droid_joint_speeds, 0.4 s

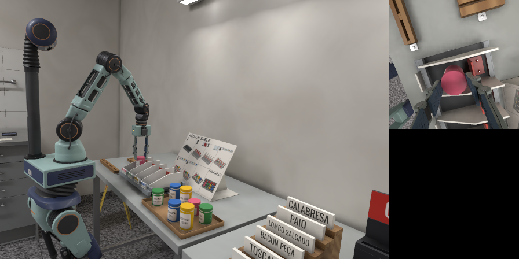R joints 28 24 36 118 -20 44 -58, 445 18 990, 0 0 -100, 98 -21 0, 52. Torso joints 406. Base. Camera -477 -1231 1382, 74 66 -14, 67 -74 5

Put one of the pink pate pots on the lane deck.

[-0.02, 0.04, -0.02, 0.00, -0.03, -0.03, 0.02, 0.64, 0.000, 0.000, 0.000, 0.000]
